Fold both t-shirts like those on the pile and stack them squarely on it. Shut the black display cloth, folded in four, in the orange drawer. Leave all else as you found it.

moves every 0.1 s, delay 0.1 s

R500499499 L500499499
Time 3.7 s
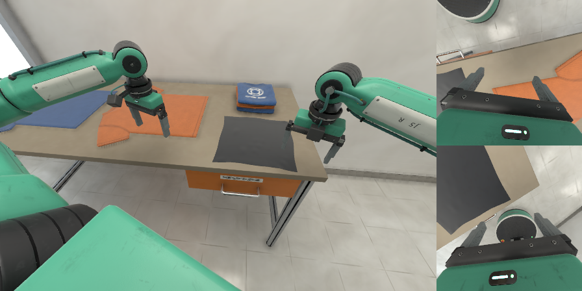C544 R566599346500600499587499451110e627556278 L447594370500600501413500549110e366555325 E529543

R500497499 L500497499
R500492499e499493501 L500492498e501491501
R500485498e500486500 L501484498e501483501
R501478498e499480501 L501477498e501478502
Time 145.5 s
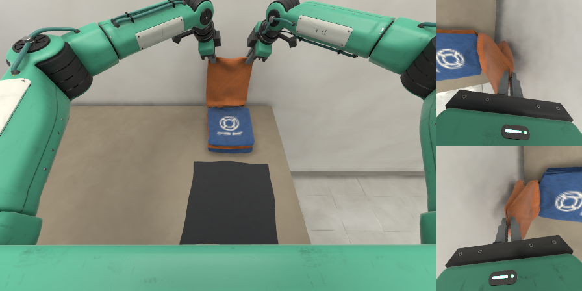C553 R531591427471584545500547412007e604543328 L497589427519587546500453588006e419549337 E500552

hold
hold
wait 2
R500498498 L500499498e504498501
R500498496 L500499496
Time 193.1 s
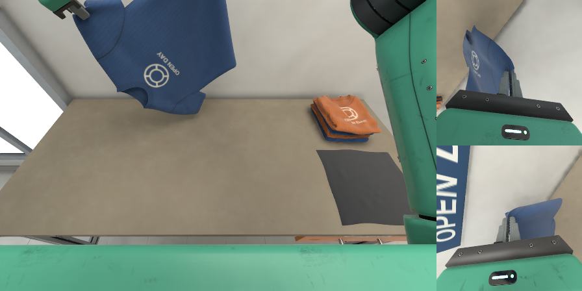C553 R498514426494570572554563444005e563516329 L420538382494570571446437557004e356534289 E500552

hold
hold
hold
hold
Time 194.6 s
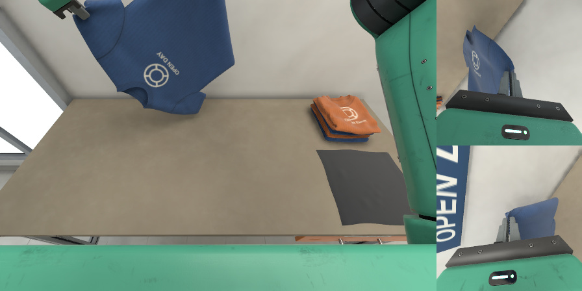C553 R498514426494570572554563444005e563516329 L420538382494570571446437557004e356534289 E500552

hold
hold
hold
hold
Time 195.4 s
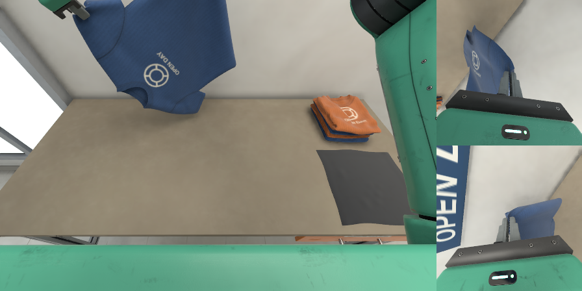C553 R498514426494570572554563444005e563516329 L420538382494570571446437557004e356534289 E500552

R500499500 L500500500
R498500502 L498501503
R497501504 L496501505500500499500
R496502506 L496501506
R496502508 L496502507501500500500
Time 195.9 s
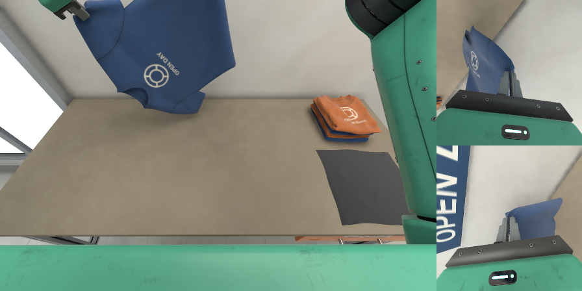C553 R497514428494570572554563444005e560516329 L419539384494570571446438557004e355534289 E500552

R495503509 L496503509
R496504509 L496504510
R497505508501500499500 L496504509
R499505506 L498504507
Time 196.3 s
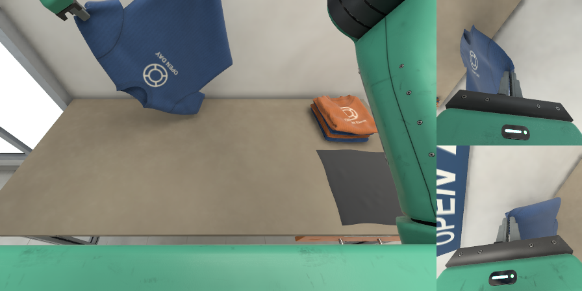C553 R495516432494570571554562443005e554517329 L417541388495569572446438556004e355536290 E500552

R500505502 L499503503
R505504498500500501500 L503502500
R510505495 L507502497
R516505492499500501500 L513501495500500501500
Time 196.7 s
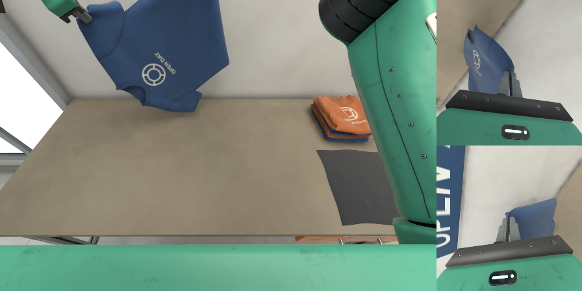C553 R494519434495569572554562444005e553518329 L416543390495569572446437556004e356537290 E500552

R520506489499500501500 L516501494
R523506487 L518501493499500501500
R524506485500500502500 L519501492499500501500
R525507484 L519501491e507493507
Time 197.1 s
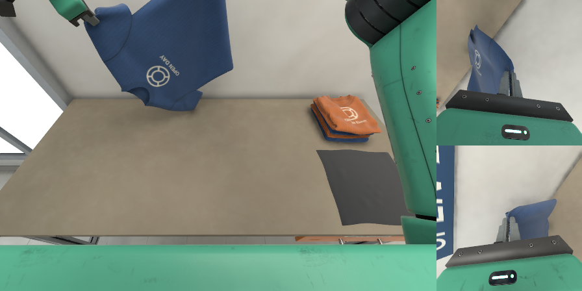C553 R501522430494570571554563443005e566520330 L421544388494570571447437557004e357536293 E500552

R524507483499500501500 L519501490500500501500
R522508483 L518502489499500501500
R519509483499500501500 L515504489499500501500
R518512483 L514507487
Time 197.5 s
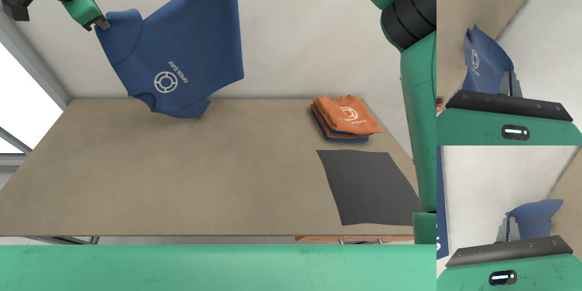C553 R510525424493570571553563443005e581522330 L429545385493570571447437557004e359533295 E500552

R517514481498500500500 L514509484499500500500
R517516478 L514512481
R516517475498500500500 L514515479499501500500
R515518475 L513517478
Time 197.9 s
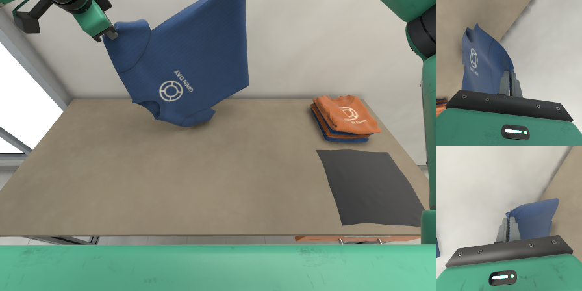C553 R516530417493571570552563442005e593525328 L434548380493571570448438558004e360534296 E500552

R513519476499501500500 L512518477498500501500
R511518478499501500500 L510516479
R510515480 L508515482499500500500
R508512483499500500500 L506512485
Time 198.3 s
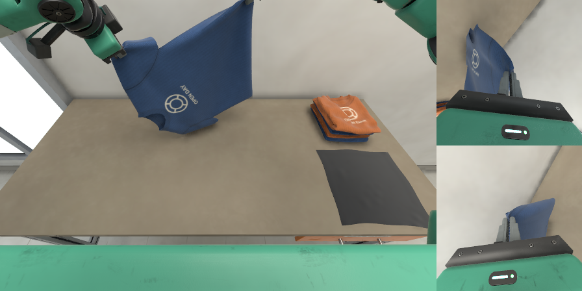C553 R522539407493572569552562441005e603529326 L439557370493572569448438559004e359535296 E500552

R506510486 L505509487e499500499
R505508489499500500500 L505507489499500500500
R504505491 L504505491
R503502495 L503503494
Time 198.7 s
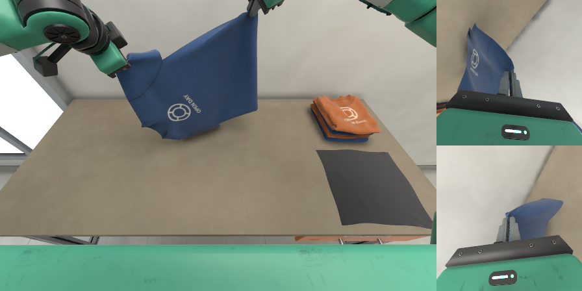C552 R525544401493572569552561440005e608532324 L441561365493572569448439560004e359536296 E500552

R501500497
hold
L500499499
R501499499
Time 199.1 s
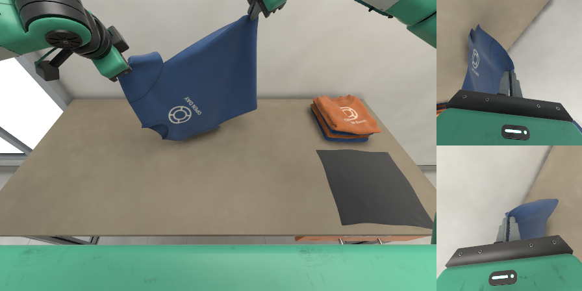C553 R525545400493573568552561440005e609532324 L442562364493573568448439560004e359536296 E500552

hold
hold
hold
hold
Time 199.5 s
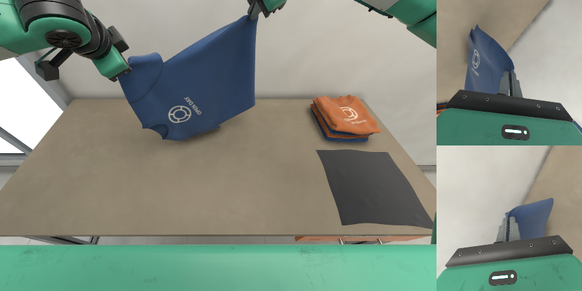C553 R525545400493573568552561440005e609532324 L442562364493573568448439560004e359536296 E500552

hold
hold
hold
hold
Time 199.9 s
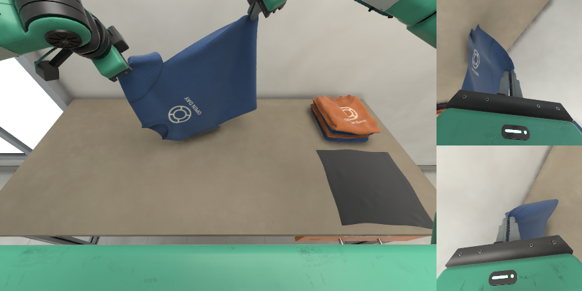C553 R525545400493573568552561440005e609532324 L441562364493573568448439560004e359536296 E500552

hold
hold
hold
hold
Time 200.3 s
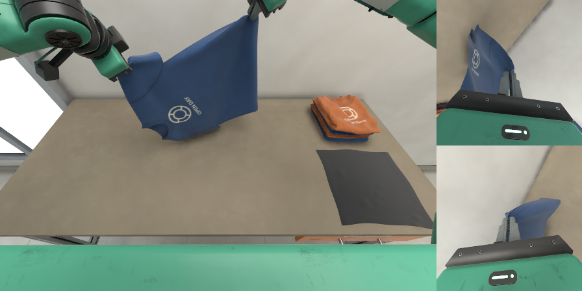C553 R525545400493573568552561440005e609532324 L441562364493573568448439560004e359536296 E500552

hold
hold
hold
hold
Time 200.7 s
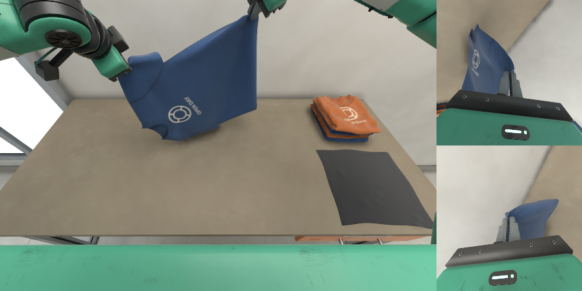C553 R525545400493573568552561440005e609532324 L441562364493573568448439560004e359536296 E500552

hold
hold
hold
hold
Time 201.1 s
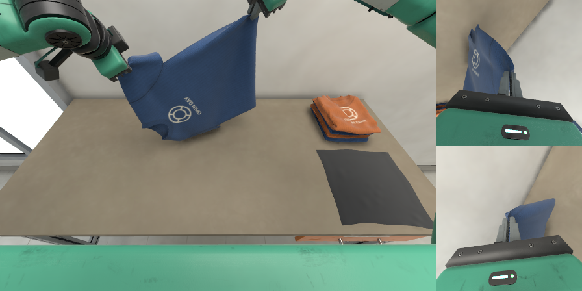C553 R525545400493573568552561440005e609532324 L441562364493573568448439560004e359536296 E500552

hold
hold
hold
hold
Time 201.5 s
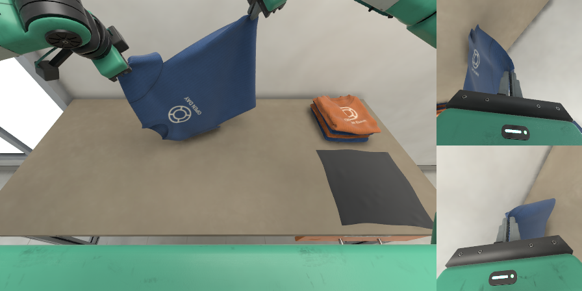C553 R525545400493573568552561440005e609532324 L442562364493573568448439560004e359536296 E500552

hold
hold
hold
hold
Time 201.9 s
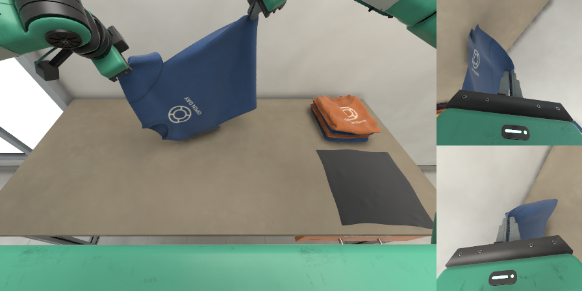C553 R525545400493573568552561440005e609532324 L442562364493573568448439560004e359536296 E500552

hold
hold
hold
hold
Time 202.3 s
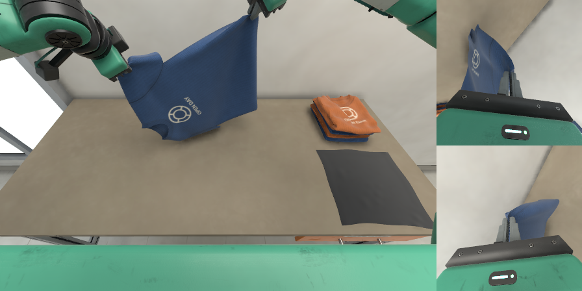C553 R525545400493573568552561440005e609532324 L441562364493573568448439560004e359536296 E500552

R503500498499501501500 L502498499500501500500
R505501498 L503498500500501501500
R508502499499502501500 L505498501499502501500
R511504498499502501500 L508497502499502501500
R514507498499503502500 L510496503499503502500
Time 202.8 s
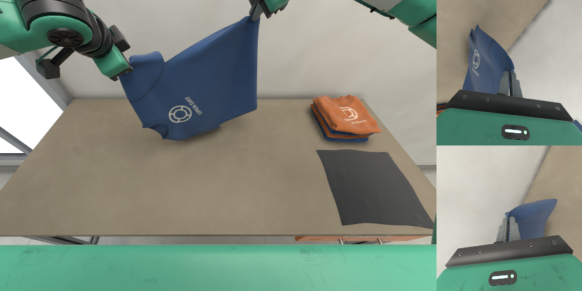C552 R527546400493574567550561439005e610533323 L442562365494573568450439561004e360536296 E500552

R517508497498504502500 L512496504498504503500
R519509496498505502500 L513496505498505502500
R518510495498505502500 L513495505498505502500
R518510496498505503500 L513496505498505502500
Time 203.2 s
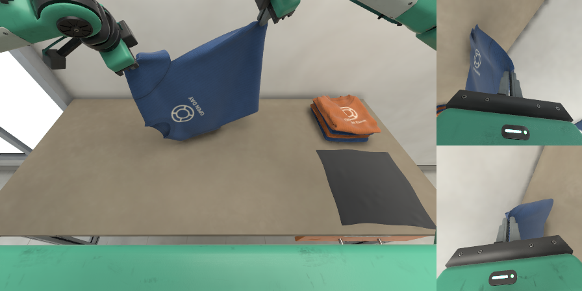C553 R533549399495575566545561434005e614535321 L447561367495575566455439565004e363534300 E500552

R518509496498505503500 L514495505498505503500
R518510495498505503500 L514496505498505503500
R517511494497505502500 L513496505498505502500
R518511494497505502500 L513496504498505502500
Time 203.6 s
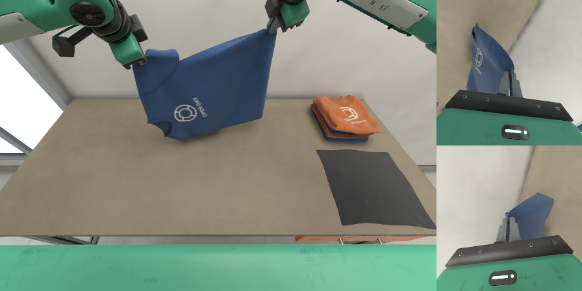C553 R540554398497577564537561430005e619538319 L452559369497577564462440570004e367532304 E500552

R517510493498505503500 L513496504499505503500
R517510492498505503500 L513496504499505503500e512493509
R516510492498505503500 L513496504498505503500
R516511491498504502500 L513496504498504503500
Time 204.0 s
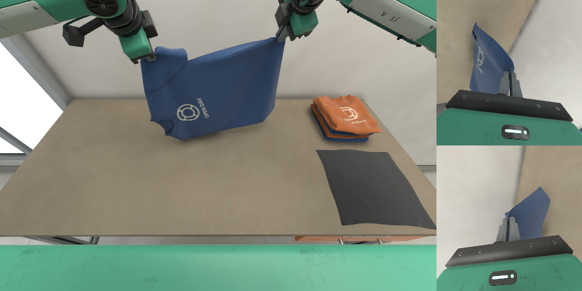C553 R547559395498579562530559425005e625541315 L458558372498578562470440574004e371530308 E500552

R514511492499504502500 L512497504499504502500
R512508493499504502500 L510498503499504502500
R509506493499503502500 L507498502499503501500
R506504494499502501500 L505498501499502501500
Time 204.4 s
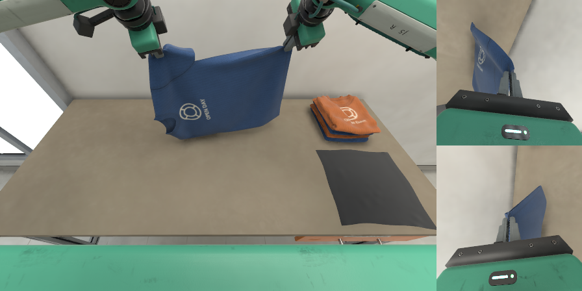C553 R553563392499580560523559422005e629544312 L463557374499580560477441577004e376528311 E500552

R504503496 L503498500
R502501498499501500500
L500499499
hold
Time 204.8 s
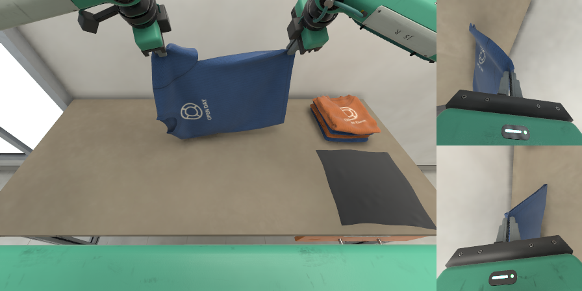C553 R555565391499581559521558421005e631545311 L464557374500580559479442578004e377528312 E500552

L500499499
R500499498501500500500
hold
hold
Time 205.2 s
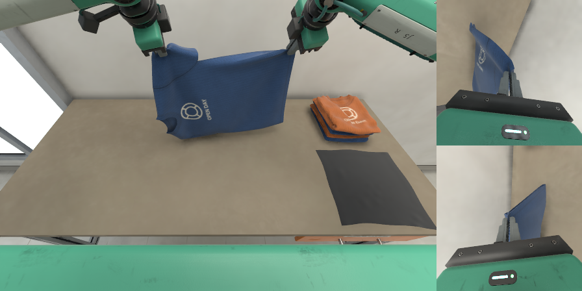C553 R555565391500581559521558421005e631545311 L464557374500580560479442578004e377528312 E500552

hold
hold
hold
hold
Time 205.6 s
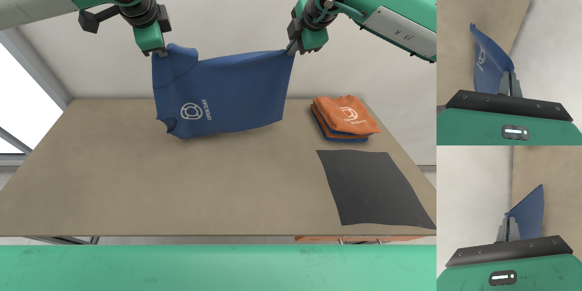C553 R555565391500580559521558421005e631545311 L464557375500580560479442578004e377528312 E500552

hold
hold
hold
hold
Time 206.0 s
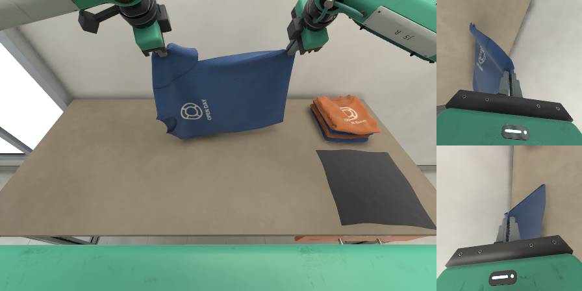C553 R555565391500580559521558421005e631545311 L464557375500580560479442578004e377528312 E500552

hold
R499500497 L500502496
R499502494 L500504493
R500504492 L500506490
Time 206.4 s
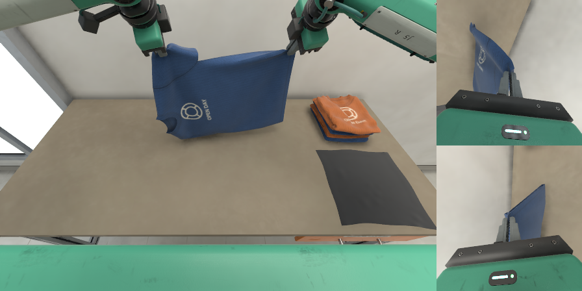C553 R555565391499580559521558421005e631545310 L464558374500580560479442578004e377528312 E500552

R500504491 L500507489
R500506489499499499500 L500509487499500500500
R500508488 L500511484
R500511485 L500514481499499499500
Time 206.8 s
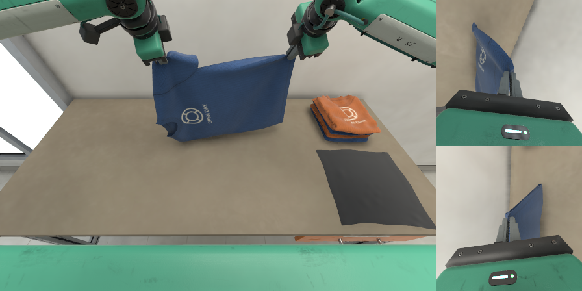C553 R555568388500581559521558421005e633546309 L465561370500581559479442579004e376529312 E500552

R500513482500499499500 L500517478e495504497
R501516479499498499500e508504492 L501519476499499499500
R501518478 L501520475
R501518477499499499500 L501521475499499499500
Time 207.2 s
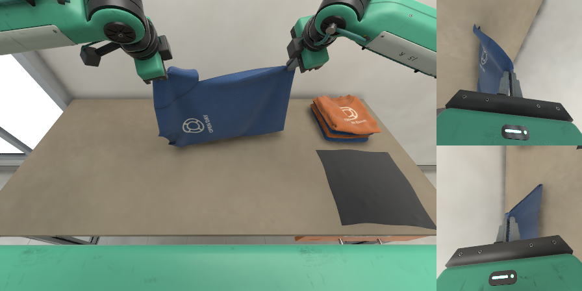C553 R556573381500581558524557421005e636548306 L465568362500581558477443579004e374531311 E500552

R501520477 L502522475
R503520478499500500500 L503521476498500500500
R504522476498501500500 L504521477497501500500
R505522476497502500500 L505520478497502500500
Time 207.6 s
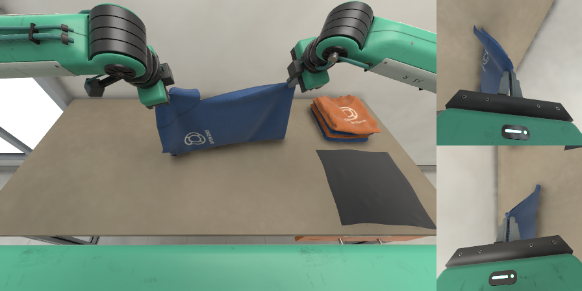C552 R556582372500582557525556421005e640551302 L466577352500582557476444580004e373534311 E500552

R506523476497502500500 L506521478497502501500
R507524476497501500500 L506521478497501501500
R508525475497501501500 L507520479497501500500
R509525476497502501500 L508518479498502500500e508503507
